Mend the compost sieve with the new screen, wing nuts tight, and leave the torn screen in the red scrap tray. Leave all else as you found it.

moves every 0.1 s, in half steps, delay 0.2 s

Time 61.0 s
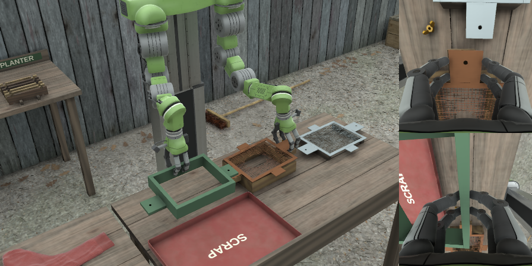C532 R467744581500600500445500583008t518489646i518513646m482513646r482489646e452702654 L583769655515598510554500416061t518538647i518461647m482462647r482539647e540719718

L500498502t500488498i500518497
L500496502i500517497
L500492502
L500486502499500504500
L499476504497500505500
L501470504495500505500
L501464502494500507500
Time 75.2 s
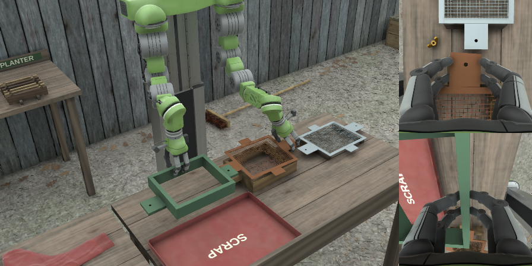C532 R467744581500600500445500583008t518489646i518513646m482513646r482489646e452702654 L585768655537589525553501415049t518533646i518468646m482464646r482537647e537718713

L501498502r500491499
Lr500491499
Li500497501m500506499r500490499
L499500504m500507499
Lm500508499
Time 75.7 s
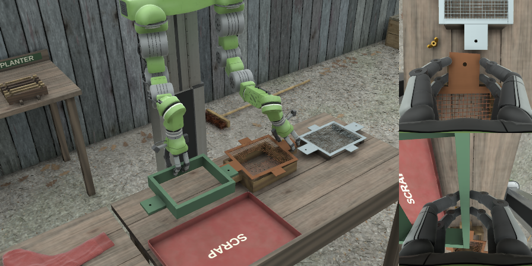C532 R467744581500600500445500583008t518489646i518513646m482513646r482489646e452702654 L585768655538589525553501415052t518533646i518466647m482464647r482535647e537718713

hold
Rt501533476i500457470 Lm500509498r500490498
Li500498500
L501502504m500510498r500489498
L501502504501498502500
L501504504i500499501m500510498
Lm500511498r500488498
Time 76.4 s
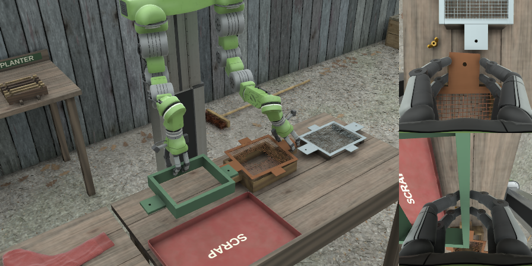C532 R467744581500600500445500583008t519489645i518513646m482513646r482489646e452702654 L585768655538589525553501415052t518533646i518466646m482464647r482535647e537718713

L499504504502500500500
L499506504
Li500499501m500512498
Lr500487497
Lm500513498
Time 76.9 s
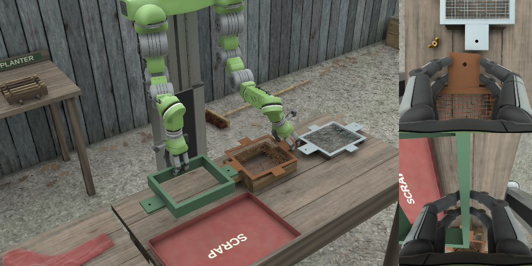C532 R467744581500600500445500583008t519489645i518513646m482513646r482489646e452702654 L585769655537589527554503416051t518533646i518466646m482464647r482535647e537717712

hold
Li500500501m500513498r500487498
Li500501500m500502500r500496500
Li500500501m500500501r500509500
Li500499500m500501500r500512500
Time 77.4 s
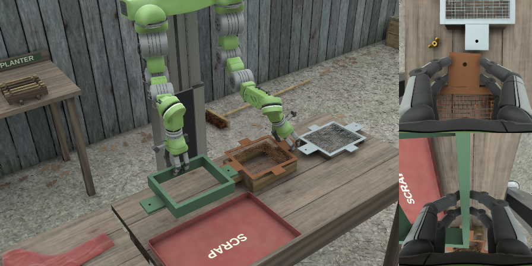C532 R467744581500600500445500583008t519489645i518513646m482513646r482489646e452702654 L585769655537589527554503416051t518533646i518466646m482465647r482535646e537717712

Li500499500r500512499
Lr500503500
Lr500496500
Lr500494500
hold
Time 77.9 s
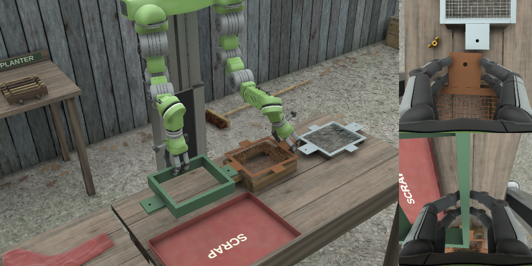C532 R467744581500600500445500583008t519489645i518513646m482513646r482489646e452702654 L585769656537589527554503416051t518533646i518466646m482464647r482546646e537718712

hold
hold
Lt500496501i500501501m500507499r500489501
Lt500494501i500502502m500511499
Lt500493501m500514498
Lt500492500i500503502m500515497r500494500
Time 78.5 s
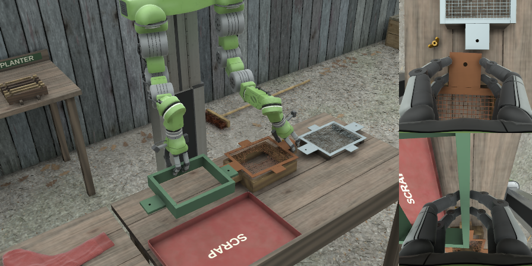C532 R467744581500600500445500583008t519489645i518513646m482513646r482489646e452702654 L585769656537589527554503416050t518533647i518467646m482465647r482536647e537718712

Lt499493499m500515497r500490499
Lt499496498i500502500r500486497
Lt499498496i500501499r500485497
hold
hold
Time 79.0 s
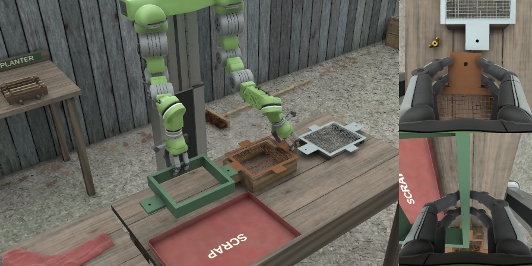C532 R467744581500600500445500583008t519489645i518513646m482513646r482489646e452702654 L585769656537589527554503416046t518529647i518468647m482467647r482533647e537717712

Lt501502502i500499500m500512497r500497499
Lt501503504m500510498r500496499
Lt501502505i500499501m500508499r500494499
Lt501503504m500505499r500489498
Li500498502r500485497
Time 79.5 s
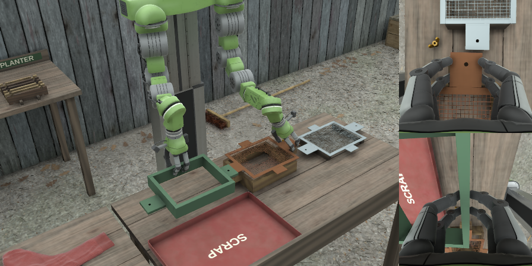C532 R467744581500600500445500583008t519489645i518513646m482513646r482489646e452702654 L585769656537589527554503416047t519531647i518468646m482468647r482534647e537718712

L501500502497500503500t500505500i500498502m500504499
L501498504497498505500
L501496504496498507500
L501494504494500507500
L501490502494500507500
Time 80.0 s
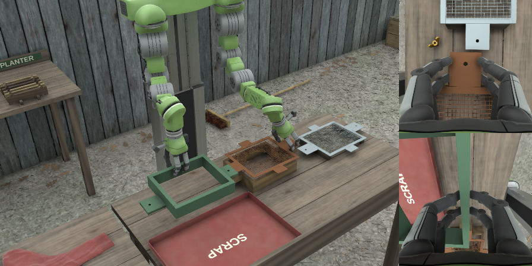C532 R467744581500600500445500583008t519489645i518513646m482513646r482489646e452702654 L585769656536589527554503416047t519529648i518467647m482466647r482533647e537717712

L501486502494500507500
L501484502494500507500
L499482504494500507500
L500476502495500505500
L500474502495500505500
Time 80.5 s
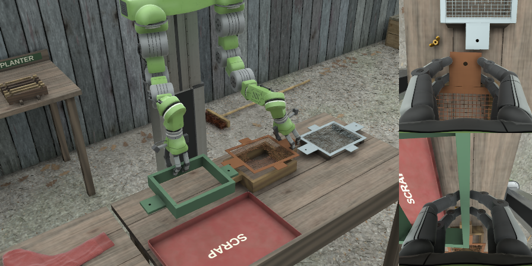C532 R467744581500600500445500583008t519489645i518513646m482513646r482489646e452702654 L585767656532592524554503416047t519529648i518467648m482465647r482532647e538717713

L500476502495502505500
L501478502
L500484502497500503500
L499490504
hold
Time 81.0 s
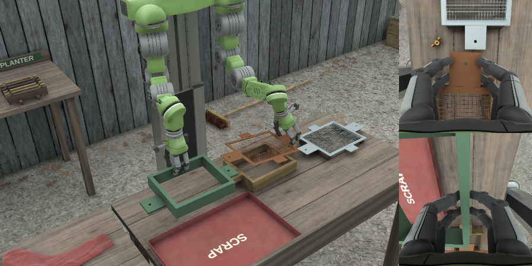C532 R467744581500600500445500583008t519489645i518513646m482513646r482489646e452702654 L585761656530593520554501416047t519529648i518467648m482465647r482532647e538715714

L500496502
hold
hold
Lt499503498i500500498m500510499r500494499
Lt499504497m500513499r500490498
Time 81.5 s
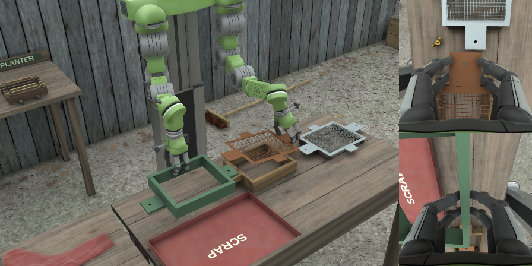C532 R468744581500600500445500583008t519489645i518513646m482513646r482489646e452702654 L585760656529593520554501416047t519529648i518467648m482465647r482532647e539714714

Rt499533477i501457470m501456468r501545467 Lt499505496i500499497r500487497
Lm500512498r500485497
Lt499504501i500499500
L500496502497500503500t499503505i500500503
Lt499501505i500504502
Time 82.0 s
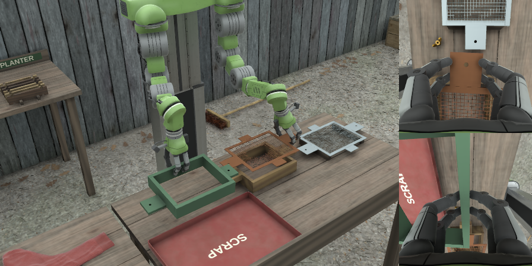C532 R468744581500600500445500583008t518489646i518513646m482513646r482489646e452702654 L585760656529593520554501416048t518531643i518467644m482466648r482534648e539714714

hold
Li500499501
hold
Li500497502r500487498
hold
